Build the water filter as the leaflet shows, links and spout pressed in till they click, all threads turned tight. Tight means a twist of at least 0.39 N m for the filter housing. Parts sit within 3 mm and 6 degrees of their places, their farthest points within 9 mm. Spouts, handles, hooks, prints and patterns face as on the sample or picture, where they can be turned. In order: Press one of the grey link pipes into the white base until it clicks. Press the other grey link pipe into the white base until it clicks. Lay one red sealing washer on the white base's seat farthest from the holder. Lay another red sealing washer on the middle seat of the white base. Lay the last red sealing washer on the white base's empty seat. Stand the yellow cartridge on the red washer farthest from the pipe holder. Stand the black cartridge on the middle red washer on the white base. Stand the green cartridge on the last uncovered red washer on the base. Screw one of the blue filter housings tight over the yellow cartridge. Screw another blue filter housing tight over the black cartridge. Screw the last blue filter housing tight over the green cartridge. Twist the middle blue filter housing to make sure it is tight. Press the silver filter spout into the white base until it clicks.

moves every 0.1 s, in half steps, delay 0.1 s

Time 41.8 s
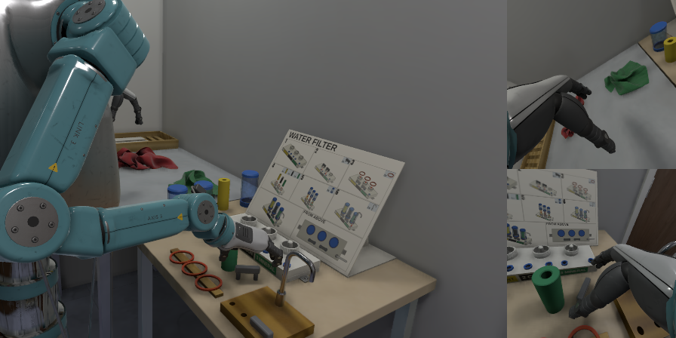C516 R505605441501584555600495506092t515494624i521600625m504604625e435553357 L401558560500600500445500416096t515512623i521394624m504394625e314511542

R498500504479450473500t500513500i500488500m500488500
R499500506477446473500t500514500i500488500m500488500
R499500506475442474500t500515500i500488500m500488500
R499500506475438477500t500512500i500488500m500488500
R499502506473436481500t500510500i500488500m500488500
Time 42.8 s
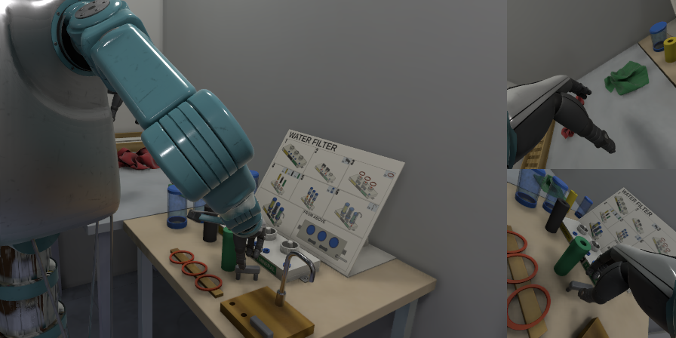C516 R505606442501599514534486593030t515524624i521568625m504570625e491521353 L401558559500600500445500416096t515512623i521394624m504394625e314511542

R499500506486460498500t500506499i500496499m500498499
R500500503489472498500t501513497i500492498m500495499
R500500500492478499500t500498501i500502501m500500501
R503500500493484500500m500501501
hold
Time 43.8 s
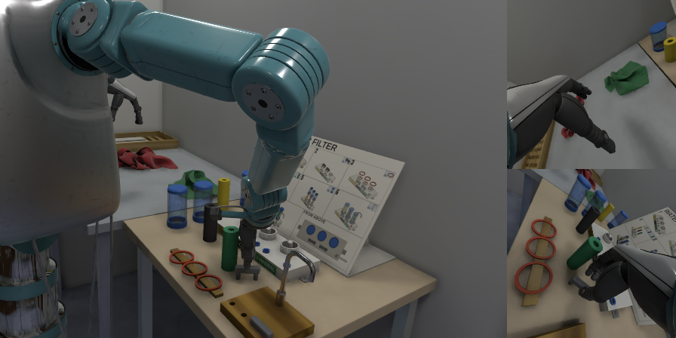C516 R505607442500600499497501600026t515526625i521567626m504568625e510506369 L401558560500600500445500416096t515512623i521394624m504394625e314511542

R502520499502496499500
R502524499
R500522500
hold
R500504500
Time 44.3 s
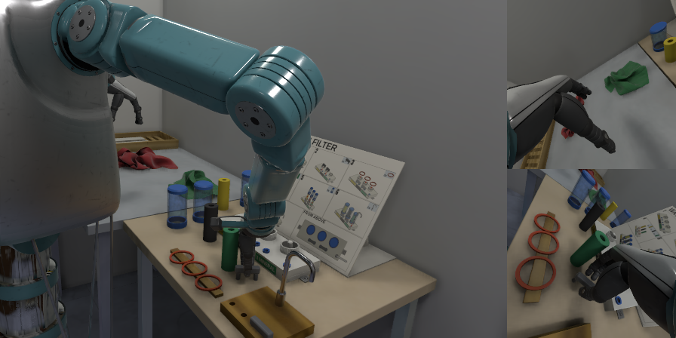C516 R505611442500600500495500600026t515526625i521567626m504568625e508511368 L401558560500600500445500416096t515512623i521394624m504394625e314511542

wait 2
Rt500504500i500496500m500497500
Rt500506500i500494500m500495500
Ri500493500m500495500
Rt500505500i500493500m500495500
Rt500505500i500493500m500495500
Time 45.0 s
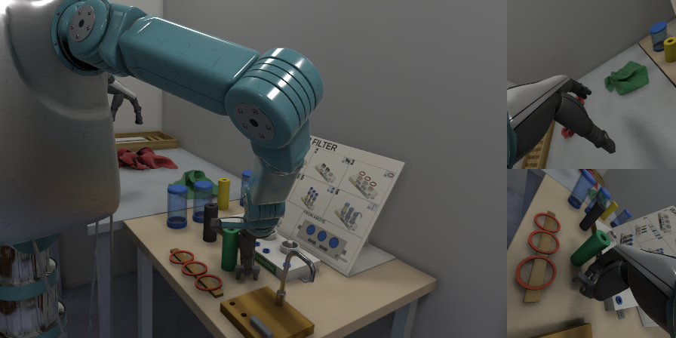C516 R505612442500600500495500600016t515531625i521562626m504563625e508512368 L401558560500600500445500416096t515512623i521394624m504394625e314511542

Rt500505500i500493500m500495500
Rt500500499i500498499m500495500
Rt500507498i500494498m500498499
Rt501516495i499489496m500497498
Rt503525491i499484494m500495497
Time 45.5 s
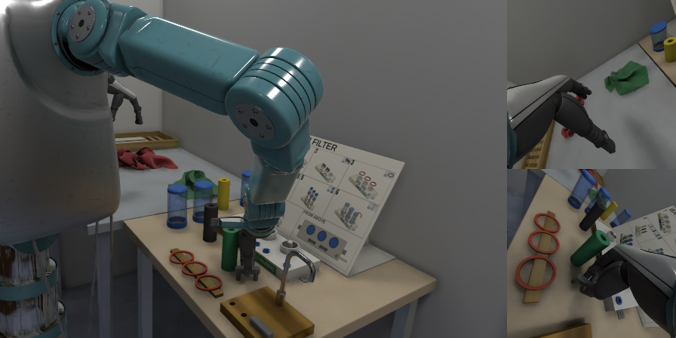C516 R505612442500600500495500600011t515532625i521557626m504558626e508512368 L401558560500600500445500416096t515512623i521394624m504394625e314511542

Rt503526490i498483493m500493497
Ri498482492m500492496
hold
hold
R501482502
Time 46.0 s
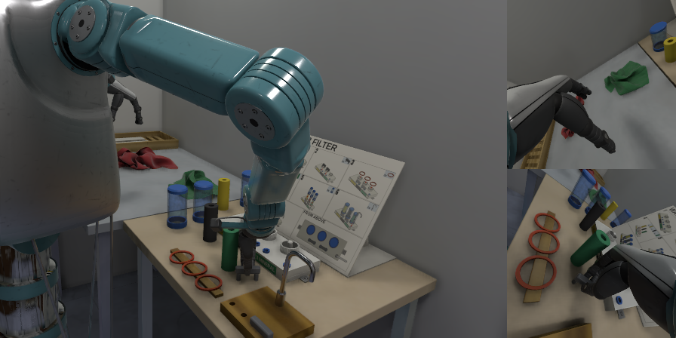C516 R505612442500600500495500600008t514534624i521556626m504558625e508512368 L401558560500600500445500416096t515512623i521394624m504394625e314511542

R501464502
R501458502
R505460506500502500500
R523462523500518500500
R542468546500534500500
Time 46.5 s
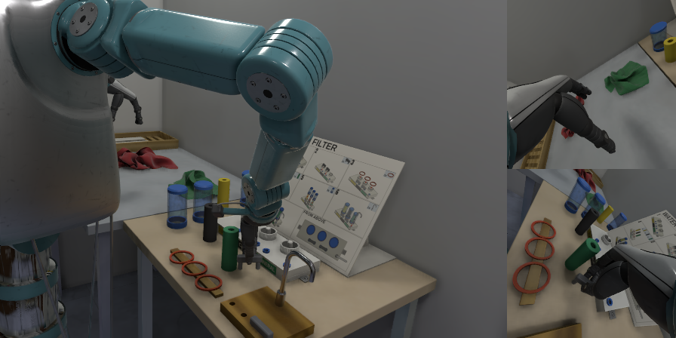C516 R506604443501600500495500600008t514534624i521556626m504558625e511502371 L401558560500600500445500416096t515512623i521394624m504394625e314511542

R550474565500546500500e479572479
R544480577500552500500e464624482
R525486586500554500500
R505488596500554500500
R480494596500554500500
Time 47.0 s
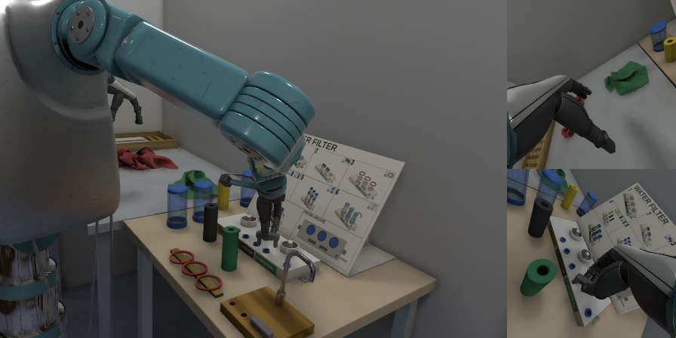C516 R516597460500600500536500593008t514534624i521556626m504558625e505523369 L401558559500600500445500416096t515512623i521394624m504394625e314511542

R458498590502554499500
R441504578500554497500
R433510564500550497500
R444520542502534499500
R464528522502518499500
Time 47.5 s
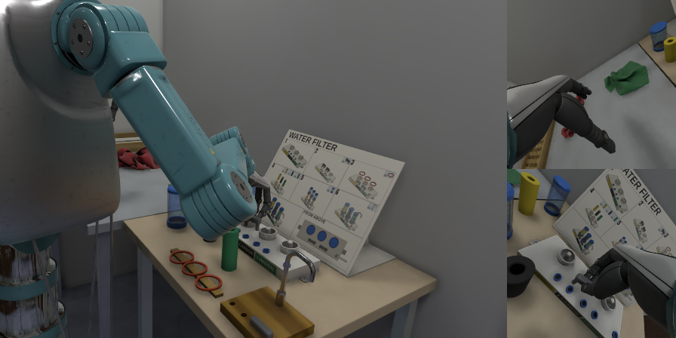C516 R505597482500600500575500566008t514534624i521556626m504558625e489557392 L401558560500600500445500416096t515512623i521394624m504394625e314511542

R485520506
R496508501
hold
hold
hold
R502512499502508499500t505529488i499480491m501491496
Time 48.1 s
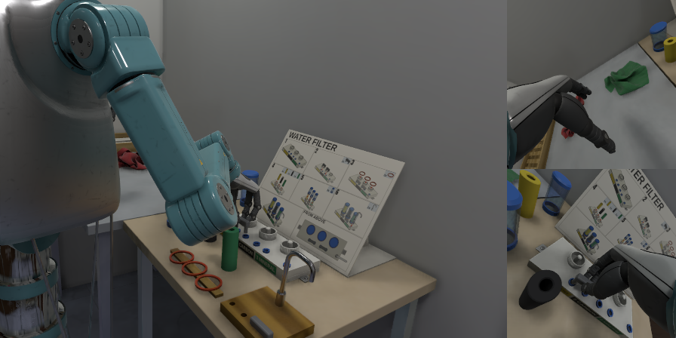C516 R500601485501600500580499559008t514534624i521556626m504558625e484561397 L401558560500600500445500416096t515512623i521394624m504394625e314511542

R502522499505514496500t507538481i498474487m501488494
R502528499505510496500t507539480i500473486
R502530499503506498500t507540479i502472486
R500526497
hold
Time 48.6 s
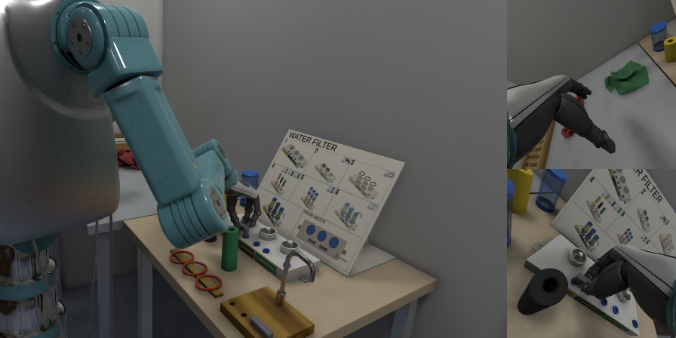C516 R500606485503600503584496553007t515534624i521556626m504557625e481563396 L401558560500600500445500416096t515512623i521394624m504394625e314511542

hold
hold
R500508500
R500514500
R500520500
R500526500
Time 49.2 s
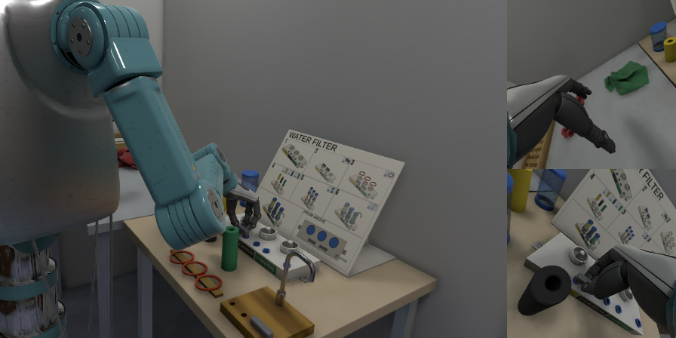C516 R500607485503600504585495553007t514535624i521556626m504558625e480564396 L401558559500600500445500416096t515512623i521394624m504394625e314511542

Rt506539480m501488494
R500526497
hold
hold
R500510500e507498500
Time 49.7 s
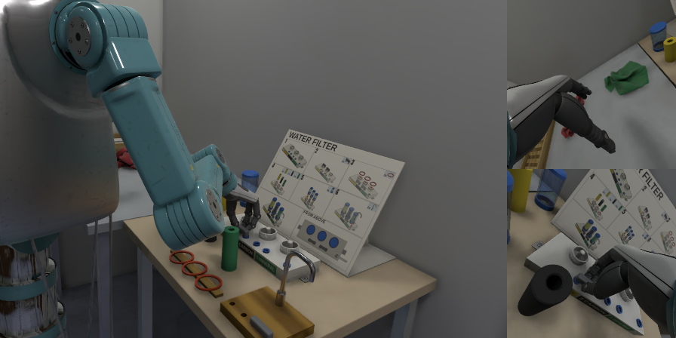C516 R500608485504600504585495553007t514535624i520556626m505557624e480564396 L401558559500600500445500416096t515512623i521394624m504394625e314511542

R500498500
R500496500
hold
hold
hold
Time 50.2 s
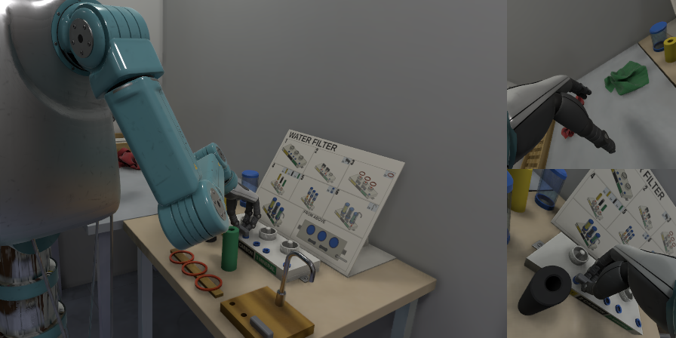C516 R500607485503600503585496553007t514535624i521556626m505558625e481563396 L401558560500600500445500416096t515512623i521394624m504394625e314511542

Rt504530486i499478490m500490495
Rt501511497i500492498m500497499
Rt500499500i500501500m500501500
Rt500499500i500501500m500501500
Rt500499499i500501499m500502499
Rt500499499i500502499m500502499
Rt500496500i500507499m500505500
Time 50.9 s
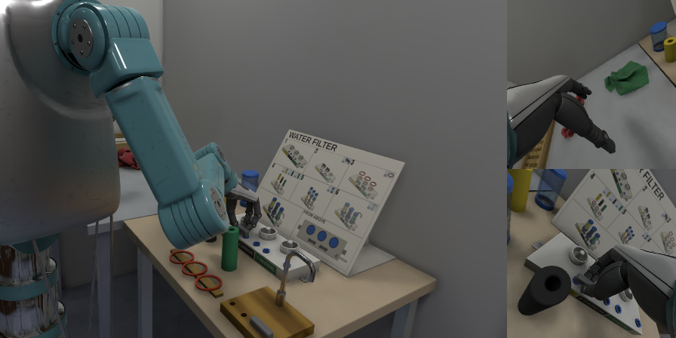C516 R500607485503600503585496553013t514532624i521559626m505560625e481563396 L401558560500600500445500416096t515512623i521394624m504394625e314511542

Rt501492500i500511499m500508500
Rt501494501i500508500m500506501
Rt501497500i500503500
R502498499
R504480495t500501500
